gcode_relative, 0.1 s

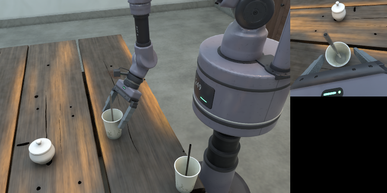R 489 -83 840, 56 21 -80, 34 -94 0, 110. Camera 589 703 1517, -23 -77 -59, -96 28 0

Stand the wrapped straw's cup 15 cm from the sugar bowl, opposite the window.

G91 G1 X2.8 Y1.2 Z-4.5 A0.0 B0.0 C0.0 S79.0
